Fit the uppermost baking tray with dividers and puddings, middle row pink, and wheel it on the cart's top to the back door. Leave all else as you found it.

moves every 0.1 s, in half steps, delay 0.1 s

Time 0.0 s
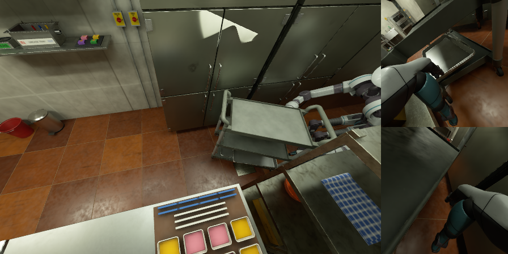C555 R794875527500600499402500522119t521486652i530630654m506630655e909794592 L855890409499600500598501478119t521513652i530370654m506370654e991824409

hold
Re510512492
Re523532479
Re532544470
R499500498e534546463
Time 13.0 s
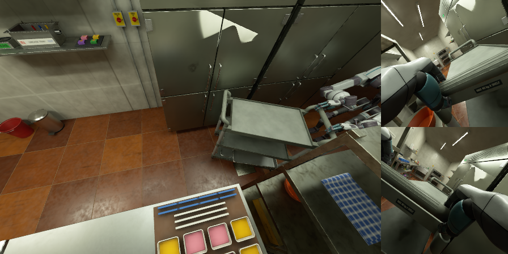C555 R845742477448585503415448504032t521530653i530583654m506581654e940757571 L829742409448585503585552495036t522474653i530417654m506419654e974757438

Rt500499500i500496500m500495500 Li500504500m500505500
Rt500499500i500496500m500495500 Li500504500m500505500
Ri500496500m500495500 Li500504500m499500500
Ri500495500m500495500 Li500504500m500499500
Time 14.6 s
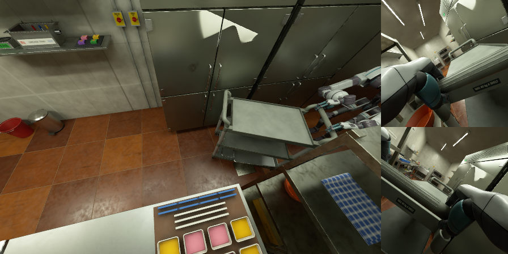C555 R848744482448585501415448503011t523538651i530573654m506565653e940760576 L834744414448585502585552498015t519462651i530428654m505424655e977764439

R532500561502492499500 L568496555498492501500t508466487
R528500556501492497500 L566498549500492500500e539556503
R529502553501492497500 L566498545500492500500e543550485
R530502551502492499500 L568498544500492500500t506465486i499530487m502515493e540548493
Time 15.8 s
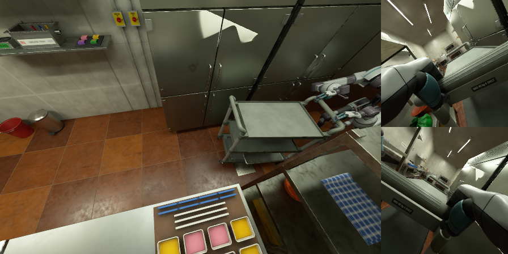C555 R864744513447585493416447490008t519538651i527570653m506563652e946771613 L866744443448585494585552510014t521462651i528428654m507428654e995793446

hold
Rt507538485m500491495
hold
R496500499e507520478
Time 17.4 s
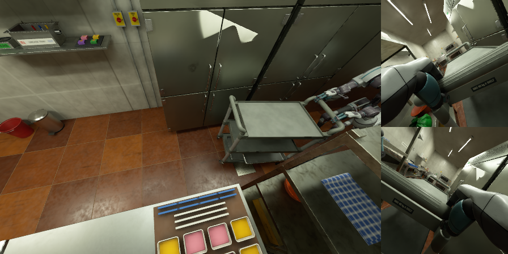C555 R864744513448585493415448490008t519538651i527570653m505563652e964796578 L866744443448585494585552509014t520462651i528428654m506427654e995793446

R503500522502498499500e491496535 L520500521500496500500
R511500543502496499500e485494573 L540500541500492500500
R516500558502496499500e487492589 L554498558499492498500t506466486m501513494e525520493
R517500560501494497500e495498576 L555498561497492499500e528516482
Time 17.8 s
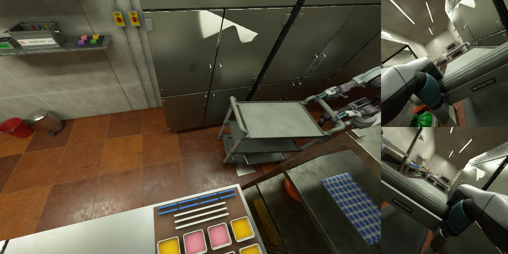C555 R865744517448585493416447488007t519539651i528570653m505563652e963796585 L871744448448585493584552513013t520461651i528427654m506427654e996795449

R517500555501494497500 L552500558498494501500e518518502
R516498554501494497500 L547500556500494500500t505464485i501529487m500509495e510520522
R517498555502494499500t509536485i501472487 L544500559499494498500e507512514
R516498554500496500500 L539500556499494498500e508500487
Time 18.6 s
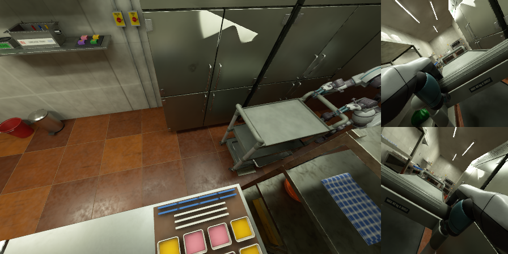C555 R870744534449585488417447481006t519540651i531570653m505564653e966799605 L887744466449585489583552520010t523463651i529432653m506433651e999800447

hold
Rt509535486i498473488m502489494
hold
hold
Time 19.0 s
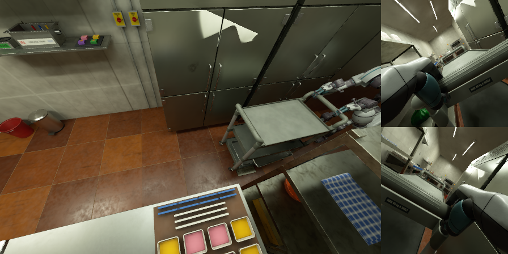C555 R870744534449585488417448481006t519540651i531570653m506564653e966799605 L887744466449585489583552520010t523463651i529432653m506433651e999800447

B502500500
B509501500
B519501500
B529501499
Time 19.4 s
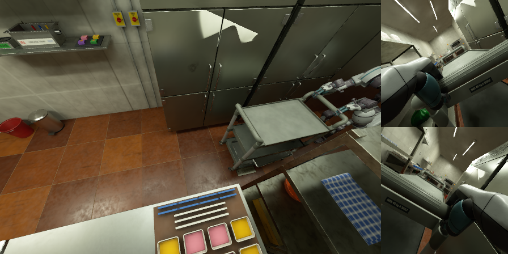C555 R869744534449585489417448481006t520539651i530569653m506563653e965799604 L886744465449585489583552520011t522464651i529433653m506433651e999800446

Rt506538484i499476489 B539502500
B547503500
B553503500
B559503500
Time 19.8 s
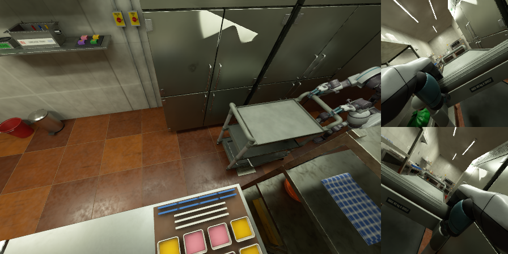C555 R855744531448585489417447482006t518539650i528569652m506562652e950799601 L870744463449585489583552519010t522463651i529432653m506433651e986800443

B563504501
B566504500
R502496495 B567504500
Rt509536486i501474488 B568503500
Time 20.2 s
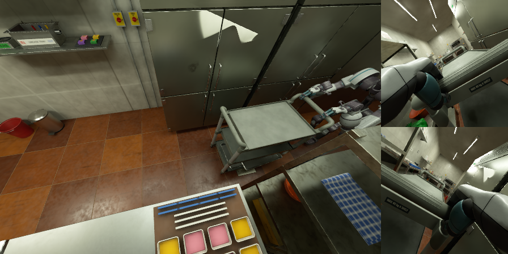C555 R823745522449585489417448481006t517541650i528570653m506564653e924799593 L840744454449585489583552519010t523464651i529433653m506433651e959800435

B566503499
B563503499
B559503499
B554503499
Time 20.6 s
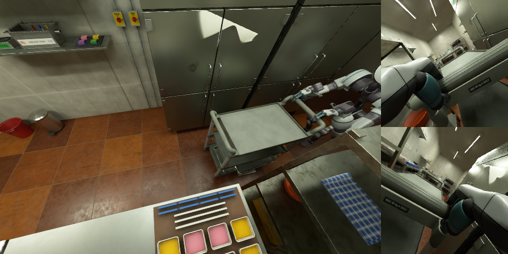C555 R795745514449585489417448482005t519543650i531571653m507566653e895798585 L813744446449585489583552520010t523464651i529433652m506434651e932800427

B547502499
B539502499
L491498505497502499500 B530501499
B520501499
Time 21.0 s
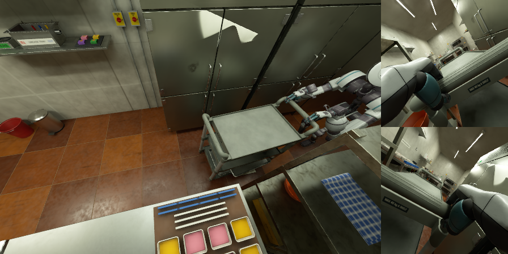C555 R777745508449585489417448481005t519544650i532573653m507567654e875798579 L796744440449585489583552520009t523464651i529434652m506435650e911800421

B510500499
B504500499
B503500499
B506500499
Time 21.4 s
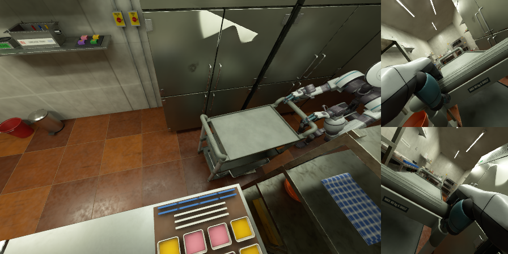C555 R772745507449586489417448481005t519544650i532573654m507567654e869798577 L791744439449585489583552520009t522465651i529435652m506436650e906800420

R510494511500502500500 B511500500
L480498505 B516500500
R509494507 B519500500
B522500500
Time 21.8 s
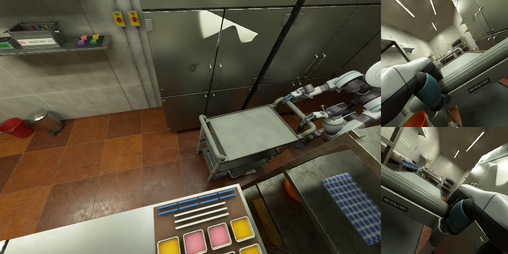C555 R767745506449586489416448481005t519544650i532573653m507567654e865798577 L786744438449585489583552520009t522466651i529436651m506437649e902800419

B526500500
B530500499
B533500499
B535500500
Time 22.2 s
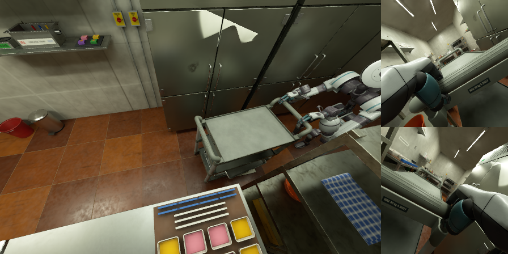C555 R756745504450586489416448481006t519544650i532573653m507567654e854798574 L775744436449585489583553520009t522466651i529437651m506437649e891800417

L482498504 B538501500
B542501500
B546500499
B548500500
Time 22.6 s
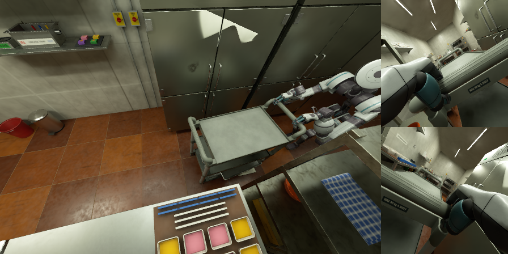C555 R739745500450586489416448481006t519544650i532573653m507567654e838798571 L758744432449585489583553520009t523466651i529437651m506437649e875800413

B551500500
B554500500
R511494502 B556500500
B558501500
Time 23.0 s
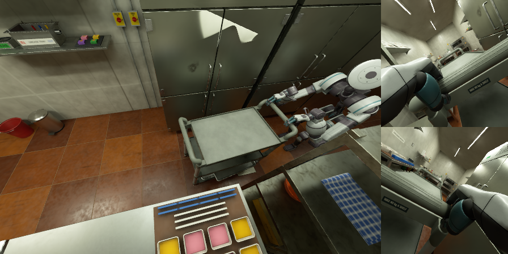C555 R716745496450586489416448482005t519544650i532573653m507567654e817798566 L735744428448585489583553519008t523466651i529437651m506437649e853800409

B561501500
B563500500
B565500500
B567501500
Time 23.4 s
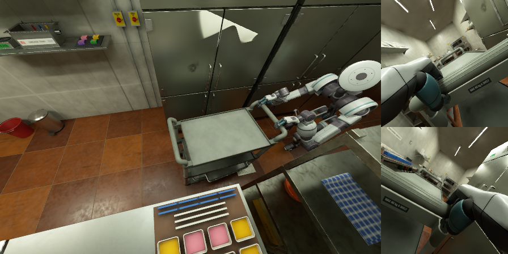C555 R691745490449586489416448482005t520544650i532573653m507567654e791798560 L708744422449585489583553519008t522465650i529436651m506436649e827800403

B569501500
B571500500
B572500500
Ri497472488 Lt505463486m500503498 B573500500
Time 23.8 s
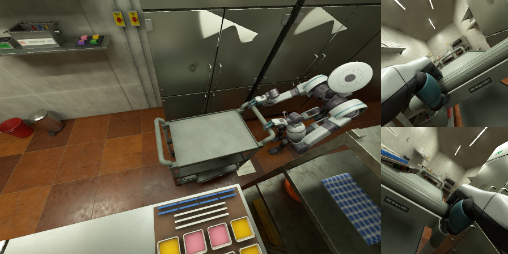C555 R662745484449586490416448482005t520543650i532572653m507566653e762798554 L678745415449585489583552519008t522464650i529435652m506436650e797800396

B574500500
B574501500
Rt506534485i497474489m500489494 B575501500
B576501500
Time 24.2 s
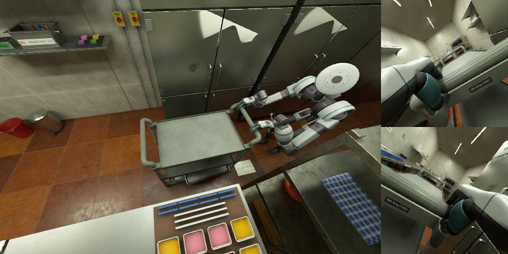C555 R630745478449586490416448483005t520543650i532571653m507565653e731799547 L645745409449585489583553518008t522463650i529434652m506436650e766800389

B576500500
B576500500
B576501501
Rt505535485m501491495 B576501501
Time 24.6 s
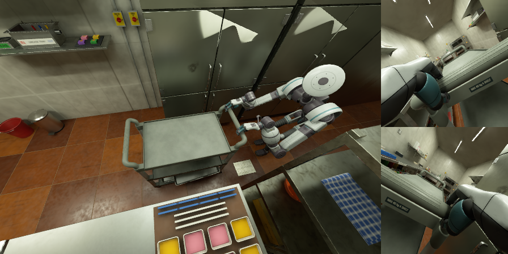C555 R597745471449586489416448484005t521542650i533570653m506564653e698799540 L612745402449585489583553518007t522462650i529433652m506435650e733800382

Lt504466487i499525488m501504498 B575501500
B574500500
Rm500493496 B574500500
Rt505536485i496476489m500491495 B573500500
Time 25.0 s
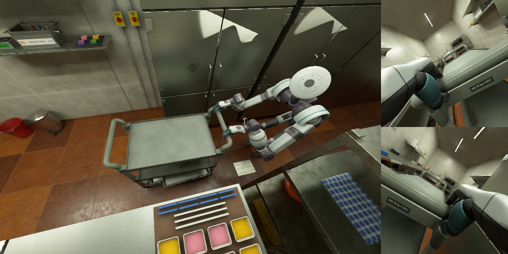C555 R566745464449586490416448484005t522540650i533569653m507562652e666799533 L580745394449585489583552518007t521460650i531432653m506434651e700800375

B571501499
Lt505467487i498525489 B570501499
B569500500
B567500500
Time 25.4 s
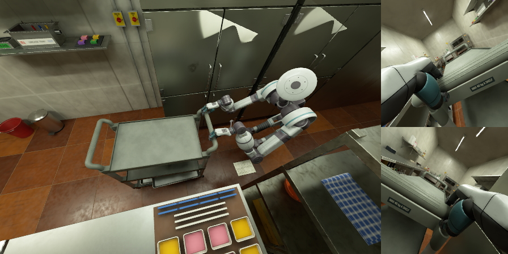C555 R536745457449585490416448484004t522539651i532567652m506560651e636799526 L549745388449585490583552518007t521459650i530430653m507433651e669800368

B565500500
B563500499
B561500500
B559501500
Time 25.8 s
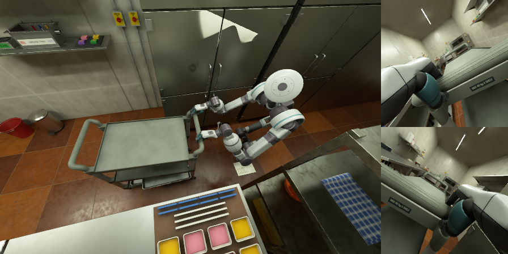C555 R509745451449585490416448484004t523538651i532567652m506559651e608799520 L520745382449585490583552518007t520458650i530429654m506432651e641800362

B556501500
B554500500
B551500500
B548500501
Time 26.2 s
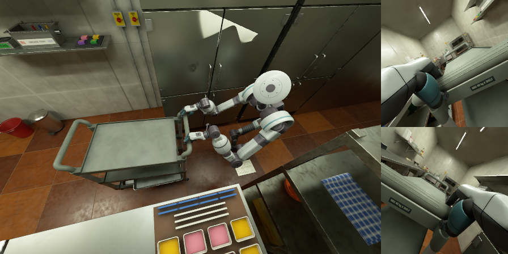C555 R488745447449585490416448484004t523538651i532566651m506558650e584799516 L499746378449585490584552517007t520457650i530428654m506431652e616799357

B545501501
B542501500
B539500500
B535500500
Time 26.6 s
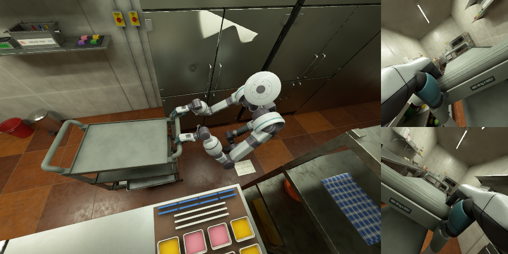C555 R466745443449585490416448485004t523537651i531565651m506558650e564799511 L477746374449586490584552517007t520456650i530427654m507431652e597799353

B532500501
B529500501
B526500500
B522501500
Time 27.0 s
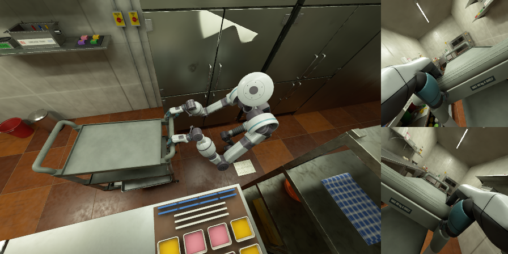C555 R454745441448585490416447485004t523537651i531565651m506557650e550799509 L465746371449586490584552517007t520456650i530427654m507430652e583799350

B518501500
B514500500
B510500500
B507500500
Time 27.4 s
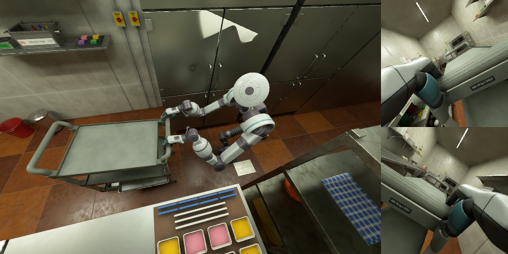C555 R445745439449585490416447484003t523537651i531565651m506557650e542799507 L456746370449586490584552517007t520456650i530427654m507431652e574799348

hold
B503500500
B509500499
B517500498
